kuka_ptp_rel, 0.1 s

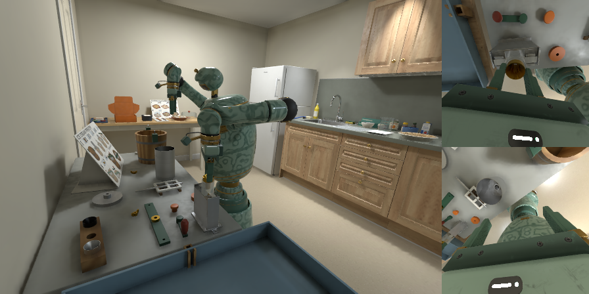R joints 139 9 -83 102 -91 116 -123, 348 23 1116, 0 0 -100, 0 -100 0, 110. L joints 85 143 -75 133 134 -100 27, 167 525 942, 0 0 -100, 9 -100 0, 38. Torso joints 222. Base. Camera 206 1200 1232, -11 -96 -26, -99 10 5

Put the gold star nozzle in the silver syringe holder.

L: PTP_REL {A1 0.04, A2 0.01, A3 -0.14, A4 -0.03, A5 -0.12, A6 0.06, A7 -0.09}
L: GRIP(32.1)
